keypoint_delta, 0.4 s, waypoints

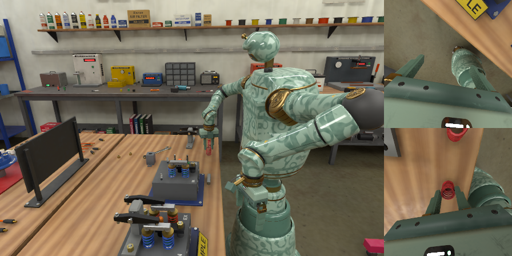R 95 613 1310, 0 100 0, 98 0 18, 33. L 176 524 612, 0 100 0, -31 -1 95, 110. Base. Camera 661, 0 35 94, 100 1 0

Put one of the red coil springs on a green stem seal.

R491477485510501502490501498 L500500500 B500500500
